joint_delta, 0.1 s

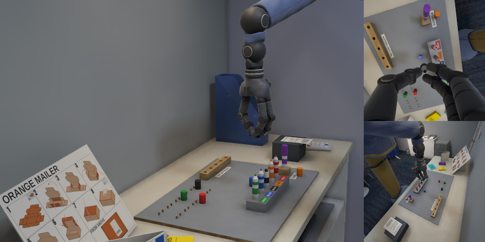R joints 107 59 -121 118 -71 2 4, 628 -378 210, -3 3 -100, -80 60 4, 4, tips 0 -16 176, 15 15 178, -15 6 177. Torso joints 886. Base. Camera 586 1161 603, 18 -96 -23, -98 -18 -3

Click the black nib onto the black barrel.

R479457499534523480460496t500503499i500494498m500500500 B500500500
